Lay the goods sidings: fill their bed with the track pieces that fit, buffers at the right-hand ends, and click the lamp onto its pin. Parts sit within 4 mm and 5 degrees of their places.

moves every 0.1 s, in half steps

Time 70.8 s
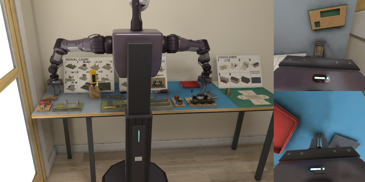C523 R648695712500600500578499438013e618586655 L339695682500600499400500506029e378584632

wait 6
L500500497
hold
hold
R500480497 L500482497
R498460499 L500462497
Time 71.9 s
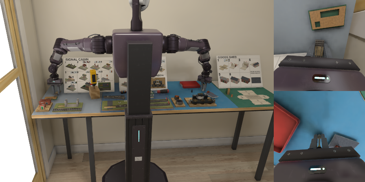C523 R648694713500600500578499438013e619585655 L339693682500600499400501506029e377583631

R500436497 L500438497
R500420497 L501422496
R500418497 L501420496
R500428497 L501430498
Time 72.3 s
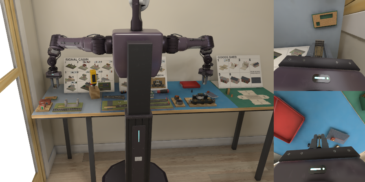C523 R648678713501600500578500438013e623578649 L339678682500600499400500506029e374576625

R498446499 L500446500
R498464499 L500464500500500500500
R500482497 L501482498
R500492497
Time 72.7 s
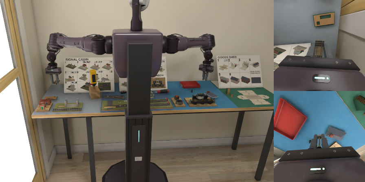C523 R648669713500600500578500438013e624575647 L339670682500600499400500506029e373573622

hold
hold
B499500500
B492502500
B478506500
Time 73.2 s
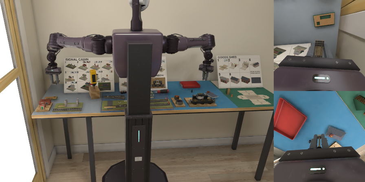C523 R648670712500600499578499438013e624575646 L339670682500600499400500506029e373573621

B464510500
B453513499
B448514499
R498496496 B448514500
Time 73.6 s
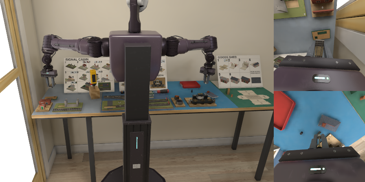C523 R645669691500600500578500437013e622575625 L336669661500600500400500506029e370573601

B453512500
B463510499
B477506499
B491502500
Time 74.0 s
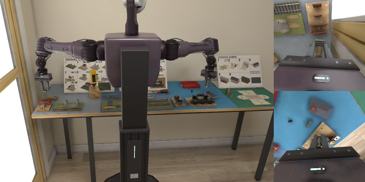C523 R643669674501600500578500437013e618575610 L333670644500600500400500506029e368573586

hold
hold
hold
hold
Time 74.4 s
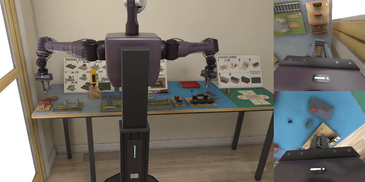C523 R643670676500600499578499437013e618575610 L334670646500600499400500506029e368573586

hold
hold
hold
hold
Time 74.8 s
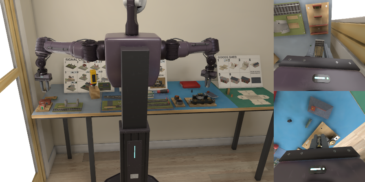C523 R643669674500600500578500437013e618575609 L333670644500600500400500506029e368573585

hold
R477498494 L522498496500508500500
R449496489 L547498496500516500500
R423496485 L573496497500524500500
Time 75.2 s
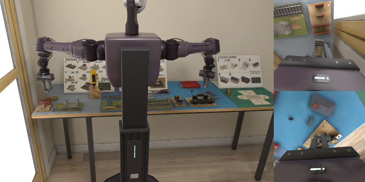C523 R637669674501600500578499437013e620575606 L339670645500600499401500512029e367573582

R404498484 L593498499501532498500
R395500486 L602498500501536498500
R393500486 L605500500501536498500
R391500485 L605498500500536500500
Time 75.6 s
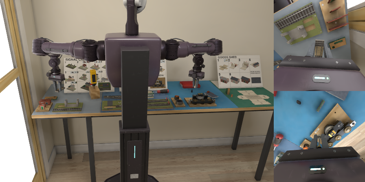C523 R615669671501600500578499437013e622575602 L360670645500600500407500537029e366573577

R392500483 L604498497498536499500e505492511
R392500483 L606498496500536497500
R392500483e489496529 L605498493501536498500
R392498483 L602500486500536500500
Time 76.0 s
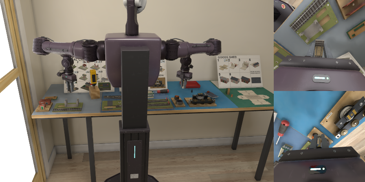C523 R591670667501600500578499437013e620575605 L383670645500600500421500561029e366572579

R394498484 L601500480500536500500
R393500479 L602498476501536498500
R393498479 L603498472501536498500
R393498479e466502556 L601498468498536499500e514494544
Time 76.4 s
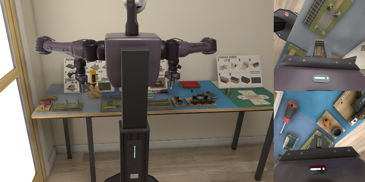C523 R568669664501600500578499437013e616576614 L406670640500600500441500581029e367572584

R396500478e458502561 L600498465498536499500e516492547
R394500480e451504563 L599498467501536498500e521496554
R393500479e443504565 L598500464500536500500e526498560
R392498476e433494568 L598500464500536500500e534500570
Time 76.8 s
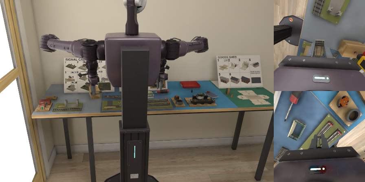C523 R544670659501600500578499437013e605576628 L428670633500600500465500594029e372571596

R396498478e425490565 L597504465500534497500e543504574
R400498479e422482560 L591524468500532497500
R407498479e422486553 L575546472500528500500
R430498485 L544560482500516500500
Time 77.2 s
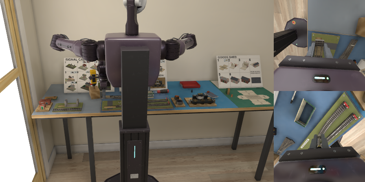C523 R522670655501600500578499437013e588573641 L447675626500600499489501599029e383574612

R454500490 L516566491
R476498493 L502554497
L500534497
L500516497
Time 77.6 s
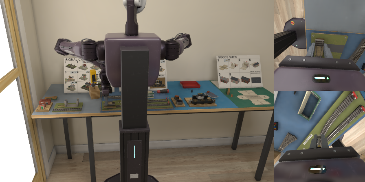C523 R516670654501600500578499437013e583574643 L449687626500600499491501600029e386581615

hold
hold
R501500498 L500498500
hold
